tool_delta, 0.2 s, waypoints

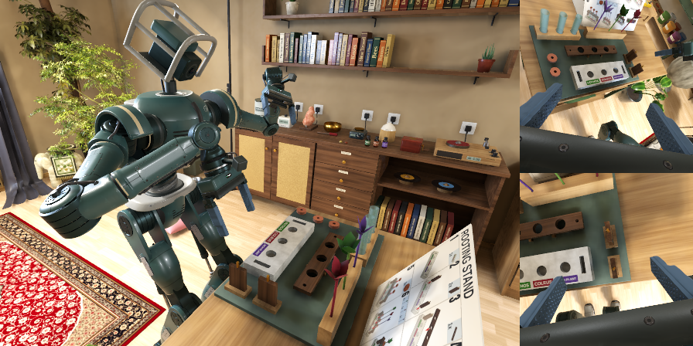R -47 379 601, 36 92 -17, -47 2 -88, 110. L 81 239 1074, 12 63 -77, -85 -34 -41, 110. Base. Camera 616, 1 40 92, 100 -2 0

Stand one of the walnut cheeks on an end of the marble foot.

R504506501496501504500 L500500500 B500500500
